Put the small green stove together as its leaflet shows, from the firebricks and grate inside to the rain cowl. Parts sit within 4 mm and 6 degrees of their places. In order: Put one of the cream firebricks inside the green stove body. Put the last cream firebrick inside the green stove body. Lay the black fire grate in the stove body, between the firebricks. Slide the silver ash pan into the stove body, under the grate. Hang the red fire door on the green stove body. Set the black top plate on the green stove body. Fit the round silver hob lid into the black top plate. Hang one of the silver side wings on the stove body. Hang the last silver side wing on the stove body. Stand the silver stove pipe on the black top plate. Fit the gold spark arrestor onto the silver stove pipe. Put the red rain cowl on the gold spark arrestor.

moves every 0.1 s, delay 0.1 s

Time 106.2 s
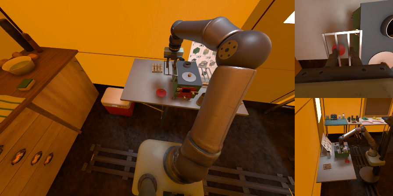C556 R544617389501600499599499489033e561538302

R501512500
R500513500
R500513500
R500511500
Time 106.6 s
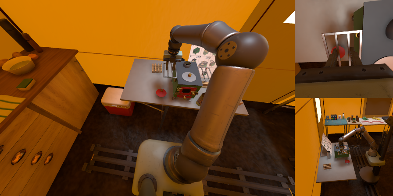C556 R544622389501600499599499489033e563539304

R500506500
hold
hold
R500500500500500500511
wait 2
R500499500
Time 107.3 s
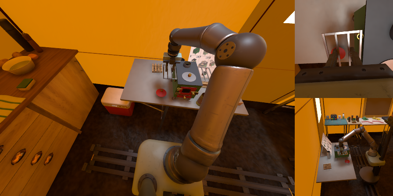C556 R544625389501600500599499489033e563540305

hold
hold
hold
hold
R501485502500502499500
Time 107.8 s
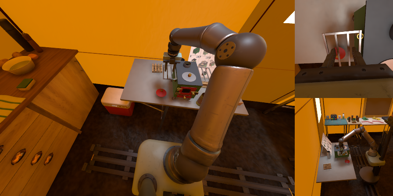C556 R544625389501600499599499489044e563540305

R502471506501504498503
R504467517504509496500
R508470529506513494512
R513476536507515493500
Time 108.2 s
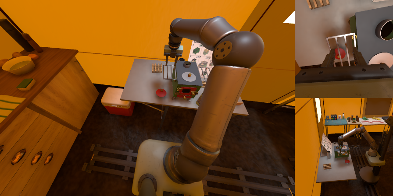C556 R546613395506600503598495479059e560539305

R517481539508515493513
R521488541509515494500
R524493541510515494511
R526501540510515494500
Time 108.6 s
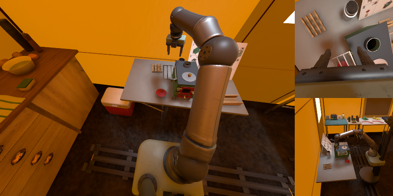C556 R554605412517598512589490456083e556546314

R527508538510515494500
R528517534511514495500
R527525528511514496500
R525532519511514496500e505510507
